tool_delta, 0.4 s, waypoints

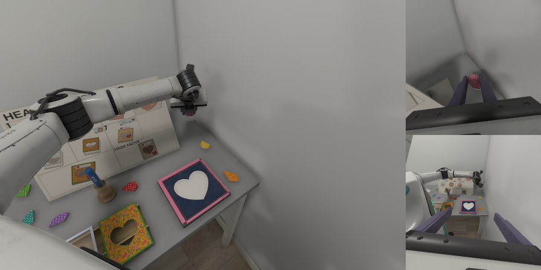R 225 99 18, -45 59 67, 87 11 48, 128. L -60 448 613, -7 81 59, 99 0 11, 33. Base. Head 22 44. Camera 553, 0 69 72, 100 0 0

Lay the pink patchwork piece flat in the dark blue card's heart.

R500500500500500500500 L478499447470497542499 B500500500
